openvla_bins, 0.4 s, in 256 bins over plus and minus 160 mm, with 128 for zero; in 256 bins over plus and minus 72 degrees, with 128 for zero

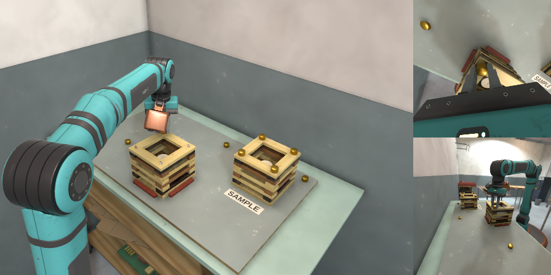R -156 -31 1145, -2 82 56, 100 -3 7, 23. Base. Camera 789, 2 -82 -57

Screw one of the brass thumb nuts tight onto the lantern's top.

128 128 128 128 131 129 89 128 128 128
